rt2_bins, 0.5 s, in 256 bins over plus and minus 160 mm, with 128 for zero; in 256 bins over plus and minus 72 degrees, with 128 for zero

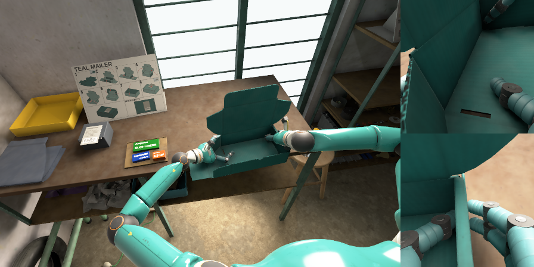R 637 -122 855, 75 3 -66, 3 -100 -1, 5, tips 0 -15 145, 12 7 147, -12 8 147. L 619 92 841, 40 -87 -28, -91 -34 -25, 50, tips 0 35 144, 12 -34 146, -12 -31 146. Base. Camera 31 228 1562, 69 -3 -72, -11 -99 -7

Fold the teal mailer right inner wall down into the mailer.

0 120 127 128 128 128 128 255 128 142 120 128 117 121 128 118 122 128 128 128 128 128 128 143 128 136 129 128 122 130 128 122 129 128 128 128
